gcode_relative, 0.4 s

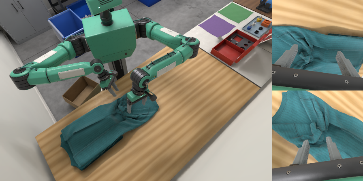R 459 -78 1030, 40 26 -88, 85 -47 24, 40. L 629 13 1095, 19 -21 -96, 33 -91 26, 90. Base. Camera 1004 -48 1900, -51 9 -86, 29 95 -7

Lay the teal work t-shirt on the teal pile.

T1 G91 G1 X1.2 Y-1.6 Z-17.5 A-4.6 B2.8 C11.2 S39.7
